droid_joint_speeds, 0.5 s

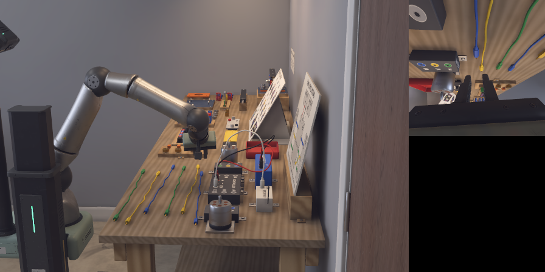R joints 83 22 -18 93 49 82 57, 130 -506 78, 68 4 -74, -12 99 -6, 21. Torso joints 330. Base. Camera -1801 -705 670, 96 9 -26, 9 -100 -2

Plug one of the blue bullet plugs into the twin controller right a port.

[0.02, 0.07, 0.00, 0.07, 0.08, -0.04, 0.00, 0.81, 0.000, 0.000, 0.000, 0.000]
